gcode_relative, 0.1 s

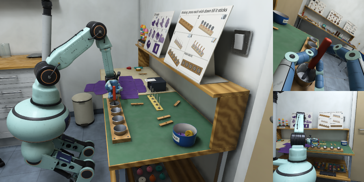R 325 -95 107, 0 -100 4, -100 0 -1, 27, tips 0 -11 147, 22 15 148, -22 16 148. Base. Camera 249 -1063 503, 19 91 -38, 98 -21 -1

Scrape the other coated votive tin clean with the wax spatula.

G91 G1 X-7.4 Y-0.8 Z-0.1 A0.0 B0.0 C0.0 S12.2
